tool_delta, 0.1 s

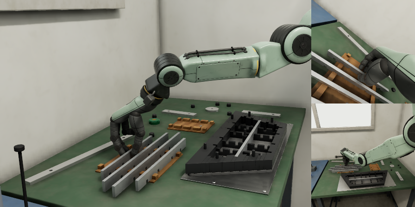R -89 380 959, 1 100 0, -90 0 43, 15, tips 20 39 148, 30 73 150, 8 73 150, -14 48 80. Base. Camera 417, -1 25 97, 100 4 0

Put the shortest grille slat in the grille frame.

R500500503500500500494t500504500i500495500m500495500r500500500 B500500500
